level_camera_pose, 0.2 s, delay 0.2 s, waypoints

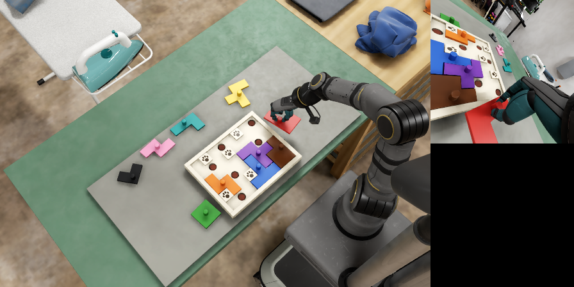R 167 1221 723, 0 100 0, -98 -1 18, 5, tips 13 25 104, 14 49 106, 5 37 55. Base. Camera 1323, -3 89 46, 100 3 0
R542805431500600500402499518005t500500500i500500500m500500500 B500500500

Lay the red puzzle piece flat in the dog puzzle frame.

R529803407500600500410500456000t501511497i502488496m500500498
